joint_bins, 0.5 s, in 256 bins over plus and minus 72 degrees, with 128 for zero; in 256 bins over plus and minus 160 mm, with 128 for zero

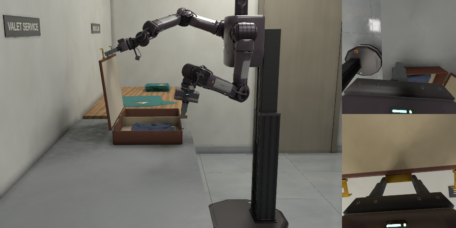R joints 110 5 -121 66 -39 -31 -30, 791 -10 449, 93 0 -37, 0 100 0, 70. L joints 0 -9 36 119 4 -108 -131, 388 395 182, 17 -5 -98, 98 0 17, 0. Torso joints 857. Base. Camera 459 2170 571, -1 -98 -21, -100 1 0

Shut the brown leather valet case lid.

134 137 137 154 109 121 141 139 128 128 128 128 128 128 128 0 128 128 128 128
